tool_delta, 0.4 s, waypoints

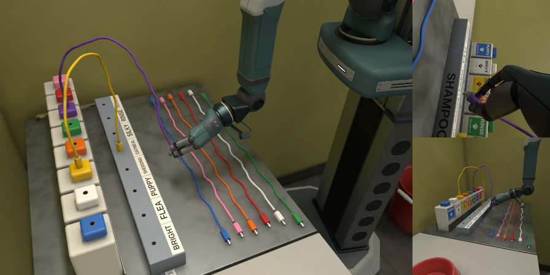R -75 614 697, -79 59 13, -33 -25 -91, 1, tips 19 35 124, 20 59 125, 7 45 63. Base. Camera 726, 1 64 77, 100 -1 0

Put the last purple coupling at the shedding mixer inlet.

R469499530497468483499t501524490i500476489m500500500 B500500500
